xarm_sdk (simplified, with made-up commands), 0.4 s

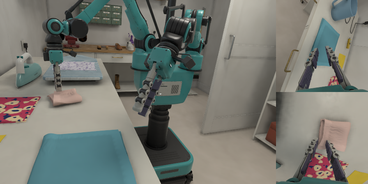R 295 -670 852, 8 2 -100, 97 22 9, 28. L 730 -410 939, 41 -49 -77, 50 -58 64, 26. Camera 1128 -552 1136, -89 29 -35, 28 96 8
right.set_servo_cartesian([295.3, -669.9, 852.3, 175.1, 0.1, 102.8])
right.set_gripper_position(205)
left.set_servo_cartesian([729.5, -409.8, 938.8, 140.0, 0.3, 40.2])
left.set_gripper_position(194)

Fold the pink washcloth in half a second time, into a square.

right.set_servo_cartesian([296.7, -669.2, 843.0, 166.3, 0.3, 102.8])
left.set_servo_cartesian([729.5, -409.5, 938.9, 140.0, 0.3, 40.2])
